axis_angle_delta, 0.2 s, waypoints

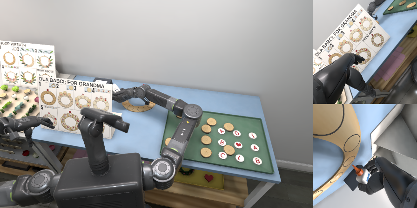R 686 -20 65, 87 42 -25, -49 80 -35, 38, tips 15 19 124, 21 72 126, 4 72 126, -12 72 122, -28 68 109. L 339 309 146, 3 -3 -100, -79 61 -4, 96, tips 15 12 123, 21 -106 124, 4 -106 125, -13 -107 122, -28 -104 102. Base. Camera -246 -168 880, 70 -7 -71, -11 -99 -1

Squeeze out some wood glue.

right position: -0.3 0.0 -0.9; rotation: 0.26 0.77 0.59 0.2; gripper: 2.3; thumb: 0.1 1.2 -0.2; index: 0.0 -0.7 -0.1; middle: 0.0 -0.3 -0.1; ring: 0.0 -0.3 -0.1; little: 0.0 0.0 0.0
left position: 0.1 0.0 0.0; rotation: 0.93 0.36 -0.04 0.1
base: 0.0 0.0 0.0
